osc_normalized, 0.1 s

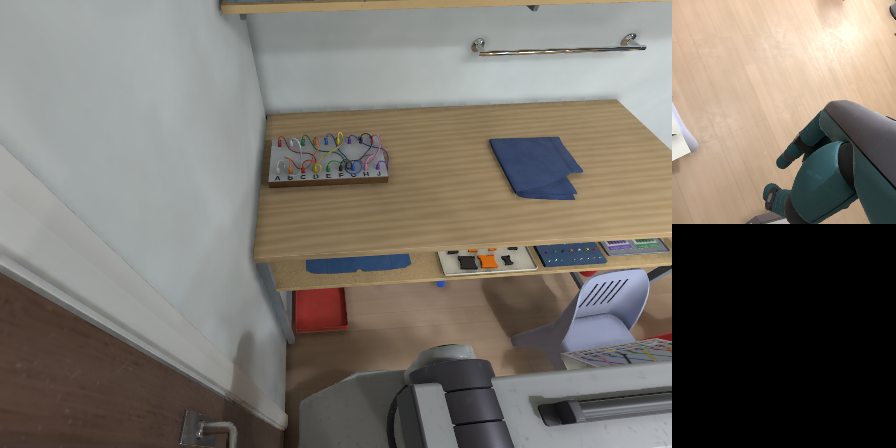R 33 -671 885, 31 20 -93, -82 -44 -37, 5, tips 15 31 122, 15 65 123, 7 36 87, -8 31 78, -18 33 71. Base. Head -5 53. Camera 26 163 1606, 60 -5 -80, -8 -100 0

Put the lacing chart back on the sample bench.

[-0.069, -0.020, -0.033, -0.015, -0.004, -0.080, 0.89, 0.000, 0.000, 0.000, 0.000, 0.000, 0.000, 0.000, 0.000, 0.000, 0.000, 0.000, 0.000, 0.000, 0.000, 0.000, 0.000, 0.000, 0.000, 0.000, 0.000]
